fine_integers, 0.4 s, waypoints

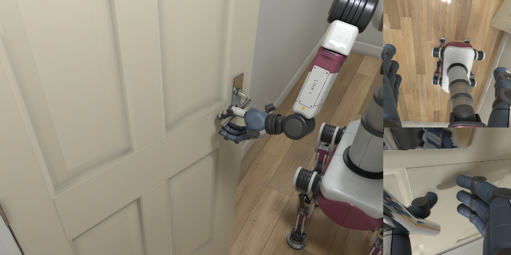R 539 -421 956, 2 -93 -36, -9 36 -93, 25, tips 0 -22 145, 23 21 146, 0 21 146, -23 21 146. L 456 124 1186, 0 0 -100, 0 -100 0, 126, tips 0 76 145, 23 -74 147, 0 -74 147, -23 -74 147. Camera 1380 -34 1753, -64 -38 -66, -52 86 0
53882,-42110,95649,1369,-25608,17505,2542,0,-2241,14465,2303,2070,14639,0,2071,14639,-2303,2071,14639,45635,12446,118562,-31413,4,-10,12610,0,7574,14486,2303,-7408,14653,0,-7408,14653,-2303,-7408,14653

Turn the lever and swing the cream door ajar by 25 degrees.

56576,-37216,97002,-473,-25619,18225,1956,0,-1621,14333,2303,2105,14649,0,2105,14649,-2303,2105,14649,45650,12417,118577,-31416,2,-5,12610,0,7575,14486,2303,-7408,14653,0,-7408,14653,-2303,-7408,14653
